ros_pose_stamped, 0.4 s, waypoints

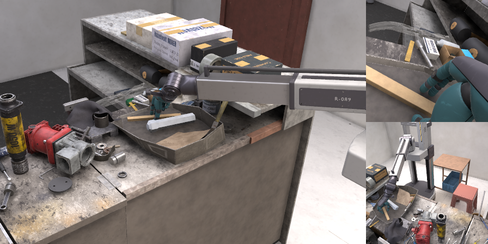R 866 339 19, 13 17 -98, 88 -48 3, 38, tips 15 21 121, 24 72 123, 6 76 123, -9 30 75, -17 31 65. Camera -337 1227 850, 66 -57 -50, -64 -77 4
pose: {position: {x: 0.8655, y: 0.3392, z: 0.0186}, orientation: {x: -0.855, y: -0.508, z: -0.098, w: 0.038}}
gripper: {position: 0.0379}
thumb: {thumb_x: 0.0149, thumb_y: 0.0210, thumb_z: 0.1214}
index: {index_x: 0.0238, index_y: 0.0716, index_z: 0.1232}
middle: {middle_x: 0.0060, middle_y: 0.0762, middle_z: 0.1227}
ring: {ring_x: -0.0085, ring_y: 0.0300, ring_z: 0.0747}
little: {little_x: -0.0174, little_y: 0.0308, little_z: 0.0645}

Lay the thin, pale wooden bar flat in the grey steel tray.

pose: {position: {x: 0.8579, y: 0.3399, z: 0.0680}, orientation: {x: -0.852, y: -0.509, z: -0.117, w: 0.020}}
gripper: {position: 0.0440}
thumb: {thumb_x: 0.0150, thumb_y: 0.0176, thumb_z: 0.1224}
index: {index_x: 0.0238, index_y: 0.0756, index_z: 0.1231}
middle: {middle_x: 0.0066, middle_y: 0.0775, middle_z: 0.1234}
ring: {ring_x: -0.0084, ring_y: 0.0316, ring_z: 0.0781}
little: {little_x: -0.0183, little_y: 0.0326, little_z: 0.0703}
